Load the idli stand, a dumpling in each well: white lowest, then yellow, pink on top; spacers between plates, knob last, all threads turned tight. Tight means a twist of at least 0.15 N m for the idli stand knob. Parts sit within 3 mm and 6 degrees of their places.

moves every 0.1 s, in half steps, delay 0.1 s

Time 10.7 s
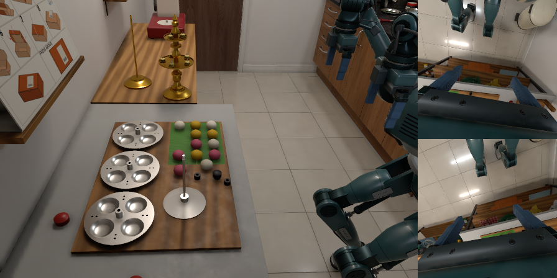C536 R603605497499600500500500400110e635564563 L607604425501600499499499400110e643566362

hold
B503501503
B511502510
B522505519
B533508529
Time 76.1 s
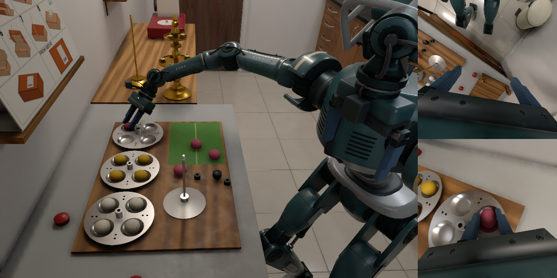C536 R421673511449573454434500575035e520608532 L563589361501600500545499411110e624551321

hold
hold
hold
R501498501
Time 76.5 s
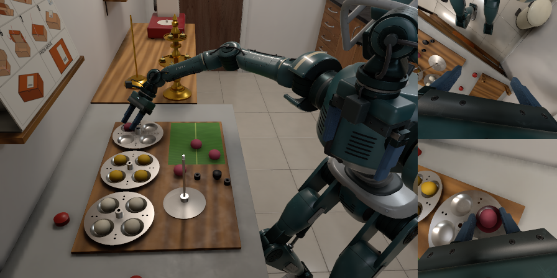C536 R421673511449573454434500575052e520608532 L563589361501600500545499411110e624551321

R503482500
R509462498
R535450488500496500500
R561448478500492500500
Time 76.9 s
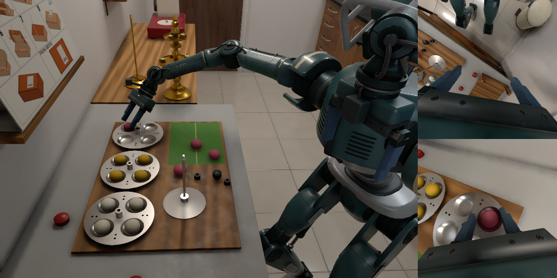C536 R423668511449573454433500575052e524605537 L563589361501600500545499411110e624551321

R581470471500490500500
R595494466499490499500
R597506464499488499500
R600510465500488500500
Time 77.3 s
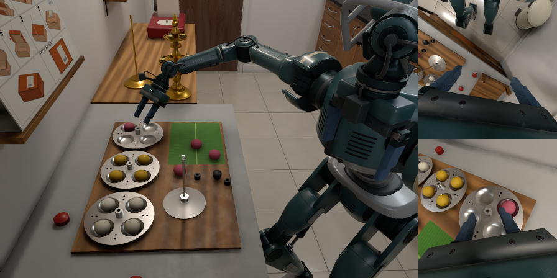C536 R441663504452573451428500570052e541607548 L563589361501600500545499411110e624551321

R600510465501488499500
R600510465500488497500e568518525
R598510466499488499500e565522519
R600510465499488499500
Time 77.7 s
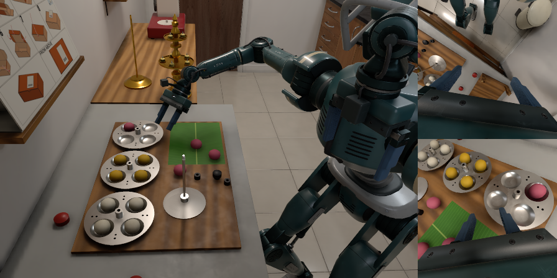C536 R463665496457574448423499563052e557611554 L563589361501600500545499411110e624551321

R600510465500488500500
R594510467500488500500
R574508474499490499500
R549504483
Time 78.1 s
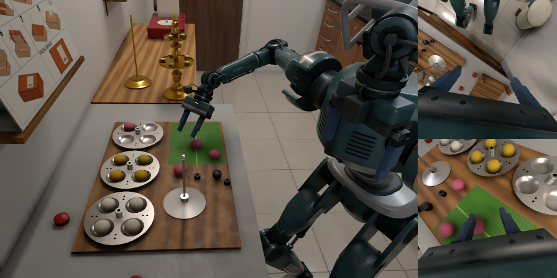C536 R484667489461573445418499557052e570612557 L564589361501600500545499411110e624551321

R523502490
hold
R500500500501498499500
hold
